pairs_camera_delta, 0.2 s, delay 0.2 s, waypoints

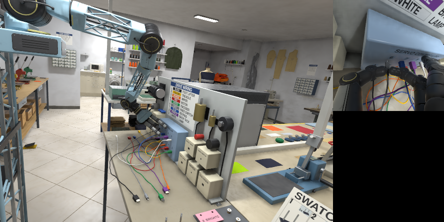R -56 132 1270, 70 70 8, 27 -15 -95, 4, tips 0 -17 159, 30 95 176, 0 11 162, -30 95 176. Base. Camera 565, 11 -96 -24

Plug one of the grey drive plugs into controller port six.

position x=+4 y=+1 z=-1 rotation rx=+0.1 ry=-0.3 rz=-0.3 grip=+4 thumb thumb_x=+0 thumb_y=-2 thumb_z=+0 index index_x=+0 index_y=+1 index_z=+0 middle middle_x=+0 middle_y=+2 middle_z=+0 ring ring_x=+0 ring_y=+1 ring_z=-1 | base forward=+0 left=+0 turn_left=+0.0
